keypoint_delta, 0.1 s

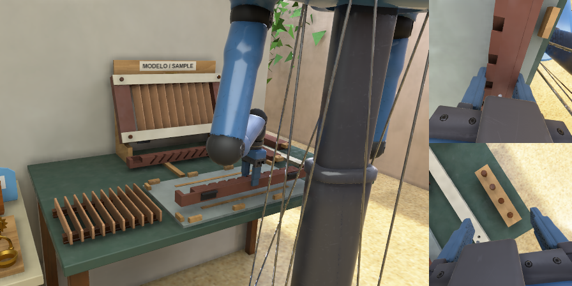R 634 377 1458, -9 85 51, 98 0 18, 94. L 153 492 1165, -1 100 0, 55 0 -84, 45. Base. Camera 558, 2 30 96, 100 -5 0

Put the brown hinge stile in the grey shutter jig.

R500500500 L515504478495500507507501491 B500500500
